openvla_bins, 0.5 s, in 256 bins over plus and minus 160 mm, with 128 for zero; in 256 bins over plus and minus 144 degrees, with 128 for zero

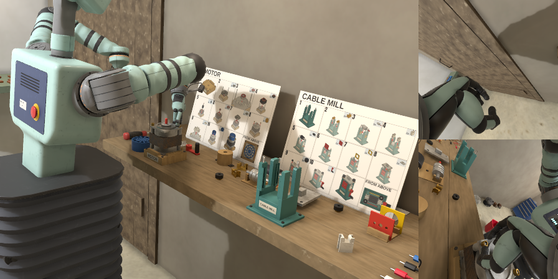R -110 -47 1667, -6 95 31, -12 31 -94, 8, tips 14 25 90, 15 55 91, 5 36 61. L -364 -194 1975, -6 95 31, 13 32 -94, 9, tips 15 -24 91, 14 -55 92, 5 -36 62. Base. Camera 612, 6 -95 -32

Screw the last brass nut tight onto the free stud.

129 130 128 130 103 120 26 128 128 128 128 128 128 128 128 128 128 128 128 128 128 128 29 128 128 128 128 128 128 128 128 128 128 128 128
